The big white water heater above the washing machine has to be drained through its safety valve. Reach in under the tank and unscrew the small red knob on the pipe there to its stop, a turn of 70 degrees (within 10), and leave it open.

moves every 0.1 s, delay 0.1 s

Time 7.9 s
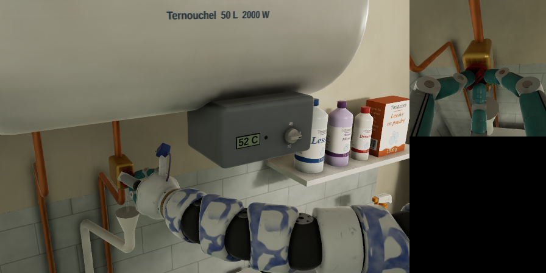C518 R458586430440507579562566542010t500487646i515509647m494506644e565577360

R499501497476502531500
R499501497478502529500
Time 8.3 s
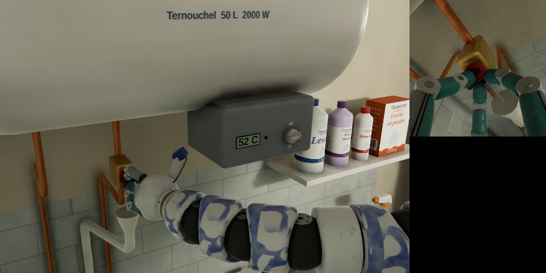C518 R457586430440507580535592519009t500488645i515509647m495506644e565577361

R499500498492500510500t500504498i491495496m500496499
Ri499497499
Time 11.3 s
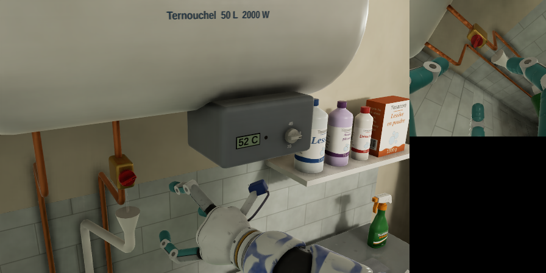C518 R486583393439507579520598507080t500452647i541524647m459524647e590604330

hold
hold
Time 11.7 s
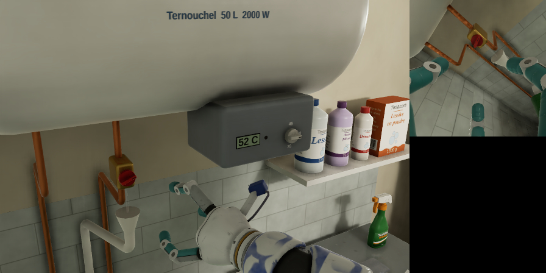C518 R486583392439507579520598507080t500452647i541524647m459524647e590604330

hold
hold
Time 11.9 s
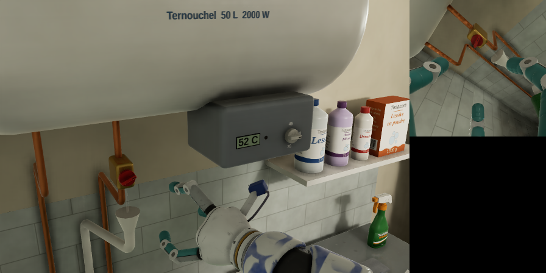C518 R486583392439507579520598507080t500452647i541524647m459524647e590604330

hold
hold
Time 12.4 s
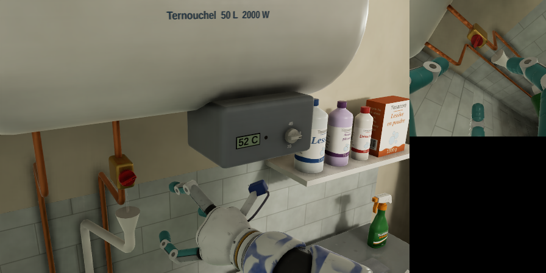C518 R486583392439507579520598507080t500452647i541524647m459524647e590604330

done
